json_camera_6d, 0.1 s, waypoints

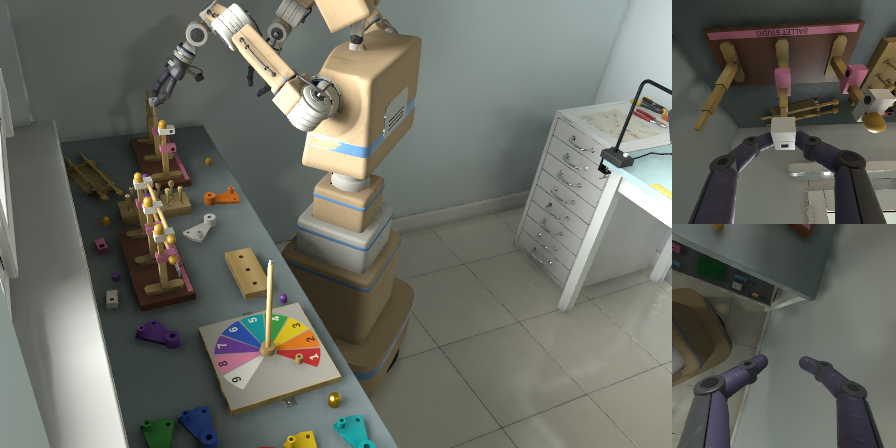R -273 -462 2093, -41 63 65, -57 -74 35, 35, tips 0 -27 146, 0 25 146. L -539 -374 1855, -59 76 28, 40 57 -71, 17, tips 0 17 144, 0 -16 145. Base. Camera 1051, 9 -81 -58
{"right": {"position": [-0.273, -0.462, 2.093], "rotation": [-0.707, 0.229, -0.669, -0.574, -0.739, 0.353], "gripper": 0.035, "thumb": [0.000, -0.027, 0.146], "index": [0.000, 0.025, 0.146]}, "left": {"position": [-0.539, -0.374, 1.855], "rotation": [0.700, 0.309, 0.644, 0.403, 0.573, -0.713], "gripper": 0.017, "thumb": [0.000, 0.017, 0.144], "index": [0.000, -0.016, 0.145]}, "base": [0.000, 0.000, 0.000]}

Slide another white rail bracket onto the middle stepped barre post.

{"right": {"position": [-0.273, -0.462, 2.094], "rotation": [-0.708, 0.226, -0.669, -0.575, -0.735, 0.360], "gripper": 0.034, "thumb": [0.000, -0.027, 0.146], "index": [0.000, 0.026, 0.146]}, "left": {"position": [-0.539, -0.375, 1.855], "rotation": [0.700, 0.308, 0.644, 0.404, 0.573, -0.713], "gripper": 0.002, "thumb": [0.000, -0.011, 0.129], "index": [0.000, 0.028, 0.115]}, "base": [0.000, 0.000, 0.000]}
